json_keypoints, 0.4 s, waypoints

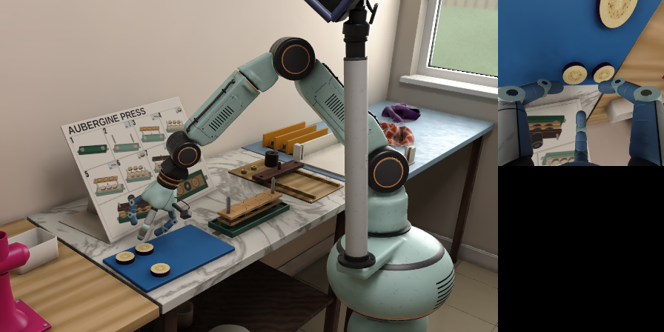R 389 459 63, 29 29 -91, 31 87 37, 58, tips 0 -37 139, 32 19 139, -32 19 139. Base. Camera -595 1218 721, 60 -72 -36, -75 -65 5
{"arm": {"points": [354.7, 424.5, 172.3, 377.1, 425.2, 48.1, 401.1, 493.5, 77.4], "thumb": [0.0, -37.3, 138.7], "index": [31.9, 18.6, 139.0], "middle": [-31.9, 18.7, 138.5]}, "base": [0.0, 0.0, 0.000]}

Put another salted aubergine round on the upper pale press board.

{"arm": {"points": [388.4, 459.8, 134.5, 374.4, 423.5, 14.4, 402.4, 496.7, 14.6], "thumb": [0.0, -36.3, 137.7], "index": [31.5, 18.2, 138.0], "middle": [-31.5, 18.3, 137.5]}}
